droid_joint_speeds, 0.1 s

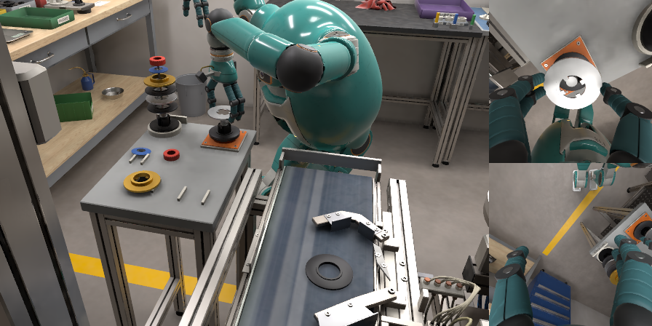R joints 26 145 38 114 -29 90 141, 317 -194 272, 0 0 -100, 0 100 0, 126, tips 0 -75 146, 12 74 147, -12 74 147. L joints 116 67 -66 128 -73 95 12, 376 130 94, -1 2 -100, 22 -98 -2, 81, tips 0 53 145, 12 -45 147, -12 -45 147. Torso joints 382. Base. Camera 831 1094 597, -40 -75 -53, -88 47 0

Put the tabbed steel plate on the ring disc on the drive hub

[0.00, 0.00, 0.00, 0.00, 0.00, 0.00, 0.00, 0.00, 0.000, 0.000, 0.000, 0.000, 0.000, 0.000, 0.000, 0.000, 0.000, -0.13, -0.05, -0.08, 0.03, -0.15, -0.06, 0.01, 0.48, 0.000, 0.000, 0.000, 0.000, 0.000, 0.000, 0.000, 0.000, 0.000, 0.000, 0.000, 0.000, 0.00]
